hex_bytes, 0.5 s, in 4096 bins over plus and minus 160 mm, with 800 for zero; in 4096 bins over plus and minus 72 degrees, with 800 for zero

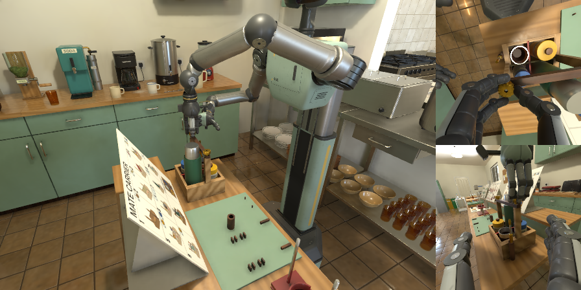R -74 494 1083, -7 3 -100, -100 1 7, 126, tips 0 -75 145, 23 74 147, 0 74 147, -23 74 147. L -115 449 940, 0 100 1, 16 1 -99, 22, tips 0 17 144, 23 -6 143, 0 -23 147, -23 -5 142. Base. Camera 682, 0 48 88, 100 0 0

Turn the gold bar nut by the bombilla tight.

7FF8027FD8008008000008008008008008008008008008008008008007E67EF8038057FDE85F0D8008598268007DA8108007BF81B8007DB80F800800800
